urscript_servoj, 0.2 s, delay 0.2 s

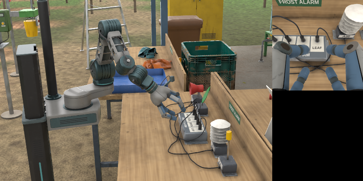R joints -24 101 22 119 -39 12 88, 505 -287 152, 68 -17 -72, -66 -58 -48, 61, tips 0 -39 157, 39 0 158, 0 41 158, -41 0 158. Torso joints 588. Base. Camera -72 -1852 847, 22 92 -33, 97 -25 -4
servoj([-0.4155, 1.7686, 0.3884, 2.0830, -0.6885, 0.2033, 1.5417])
rq_move(159)
set_thumb([0.000, -0.039, 0.157])
set_index([0.039, 0.000, 0.158])
set_middle([0.000, 0.041, 0.158])
set_ring([-0.041, 0.000, 0.158])
set_torso([0.588])
set_base([0.000, 0.000, 0.0000])

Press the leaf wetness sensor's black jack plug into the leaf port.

servoj([-0.4074, 1.8136, 0.3126, 2.1102, -0.7229, 0.2726, 1.5425])
rq_move(160)
set_thumb([0.000, -0.039, 0.158])
set_index([0.040, 0.000, 0.158])
set_middle([0.000, 0.040, 0.158])
set_ring([-0.040, 0.000, 0.157])
set_base([0.000, 0.000, 0.0005])
